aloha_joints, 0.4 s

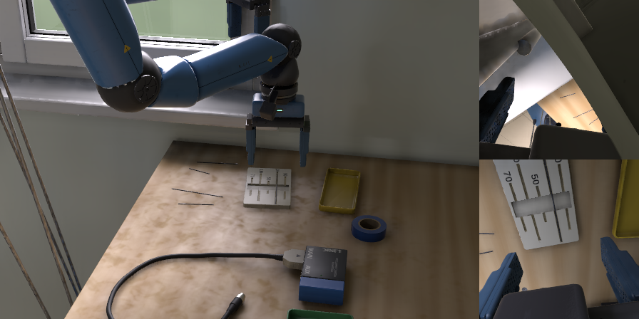R joints -11 15 79 -1 -95 -44, 517 -140 877, -1 -2 -100, 82 -58 0, 88. L joints -13 32 82 0 -114 13, 594 98 1037, 0 0 -100, 0 -100 0, 94. Torso joints 792. Camera -174 -1144 1507, 46 76 -46, 86 -52 0
[-0.224, 0.553, 1.429, 0.001, -1.982, 0.225, 1.00, -0.184, 0.255, 1.387, -0.021, -1.657, -0.771, 0.93, 0.792]

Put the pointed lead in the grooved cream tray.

[-0.224, 0.552, 1.430, 0.000, -1.983, 0.225, 1.00, -0.168, 0.237, 1.426, -0.002, -1.665, -0.786, 1.00, 0.792]
